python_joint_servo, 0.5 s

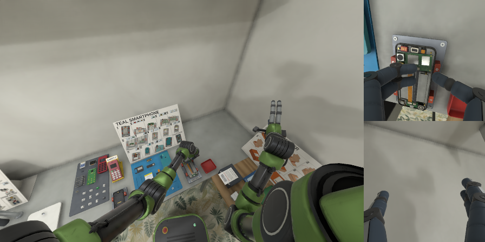R joints 41 0 138 1 -75 -19, 501 -539 1274, 87 -46 19, -3 34 94, 126, tips 0 -75 146, 12 74 147, -12 74 147. L joints -37 27 54 21 -56 136, 520 -132 796, -5 15 -99, 30 -94 -15, 24, tips 0 21 130, 12 -20 131, -12 -20 131. Torso joints 701. Base. Camera 112 -13 1707, 67 -9 -73, -13 -99 0
right.servo_j([0.708, -0.006, 2.417, 0.012, -1.309, -0.330])
right.gripper.move(0.126)
right.move_thumb(0.000, -0.075, 0.146)
right.move_index(0.012, 0.074, 0.147)
right.move_middle(-0.012, 0.074, 0.147)
left.servo_j([-0.640, 0.463, 0.935, 0.372, -0.972, 2.376])
left.gripper.move(0.024)
left.move_thumb(0.000, 0.021, 0.130)
left.move_index(0.012, -0.020, 0.131)
left.move_middle(-0.012, -0.020, 0.131)
torso.move(0.701)
base.move(0.000, 0.000, 0.000)

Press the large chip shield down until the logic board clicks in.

right.servo_j([0.709, -0.005, 2.415, 0.013, -1.309, -0.331])
left.servo_j([-0.536, 0.327, 1.142, 0.399, -1.077, 2.297])
